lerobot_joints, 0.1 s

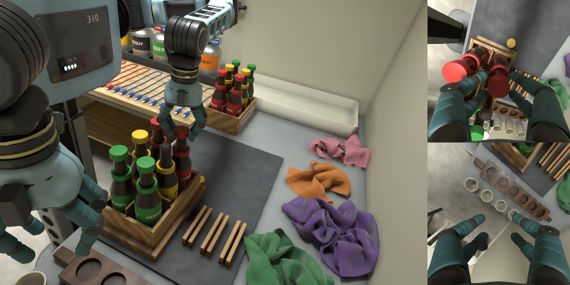R joints 96 74 -79 108 97 -105 -2, 430 -350 311, 0 0 -100, 81 59 0, 43, tips 18 -30 131, 19 29 131, -19 29 131, -19 -29 131. L joints 101 22 -94 108 -81 87 106, 390 13 246, 0 0 -100, 93 37 0, 35, tips 18 26 131, 19 -26 131, -19 -26 131, -19 26 131. Torso joints 743. Base. Camera 651 -456 608, -28 76 -59, 90 42 11
{"right_j1.pos": 96.5, "right_j2.pos": 74.2, "right_j3.pos": -79.2, "right_j4.pos": 107.8, "right_j5.pos": 96.9, "right_j6.pos": -105.4, "right_j7.pos": -1.6, "right_grip.pos": 38, "right_thumb_x.pos": 18.5, "right_thumb_y.pos": -29.6, "right_thumb_z.pos": 130.7, "right_index_x.pos": 18.6, "right_index_y.pos": 29.2, "right_index_z.pos": 131.0, "right_middle_x.pos": -18.6, "right_middle_y.pos": 29.1, "right_middle_z.pos": 130.9, "right_ring_x.pos": -18.6, "right_ring_y.pos": -29.3, "right_ring_z.pos": 131.1, "left_j1.pos": 100.6, "left_j2.pos": 22.5, "left_j3.pos": -93.8, "left_j4.pos": 107.6, "left_j5.pos": -80.7, "left_j6.pos": 87.3, "left_j7.pos": 106.1, "left_grip.pos": 32, "left_thumb_x.pos": 18.3, "left_thumb_y.pos": 25.7, "left_thumb_z.pos": 131.4, "left_index_x.pos": 18.6, "left_index_y.pos": -25.7, "left_index_z.pos": 130.9, "left_middle_x.pos": -18.6, "left_middle_y.pos": -25.7, "left_middle_z.pos": 131.1, "left_ring_x.pos": -18.6, "left_ring_y.pos": 26.0, "left_ring_z.pos": 131.2, "t1.pos": 742.6, "forward.pos": 0.0, "left.pos": 0.0, "turn_left.pos": 0.0}

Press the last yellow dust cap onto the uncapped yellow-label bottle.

{"right_j1.pos": 96.5, "right_j2.pos": 74.1, "right_j3.pos": -79.2, "right_j4.pos": 107.8, "right_j5.pos": 96.9, "right_j6.pos": -105.4, "right_j7.pos": -1.5, "right_grip.pos": 38, "right_thumb_x.pos": 18.5, "right_thumb_y.pos": -29.7, "right_thumb_z.pos": 130.7, "right_index_x.pos": 18.6, "right_index_y.pos": 29.1, "right_index_z.pos": 131.0, "right_middle_x.pos": -18.6, "right_middle_y.pos": 29.2, "right_middle_z.pos": 130.9, "right_ring_x.pos": -18.6, "right_ring_y.pos": -29.6, "right_ring_z.pos": 131.1, "left_j1.pos": 103.0, "left_j2.pos": 25.3, "left_j3.pos": -91.2, "left_j4.pos": 108.1, "left_j5.pos": -77.5, "left_j6.pos": 90.5, "left_j7.pos": 102.8, "left_grip.pos": 40, "left_thumb_x.pos": 18.3, "left_thumb_y.pos": 30.7, "left_thumb_z.pos": 131.4, "left_index_x.pos": 18.6, "left_index_y.pos": -30.7, "left_index_z.pos": 130.9, "left_middle_x.pos": -18.6, "left_middle_y.pos": -30.7, "left_middle_z.pos": 131.1, "left_ring_x.pos": -18.6, "left_ring_y.pos": 30.9, "left_ring_z.pos": 131.2, "t1.pos": 742.6, "forward.pos": -0.1, "left.pos": -0.1, "turn_left.pos": 0.0}
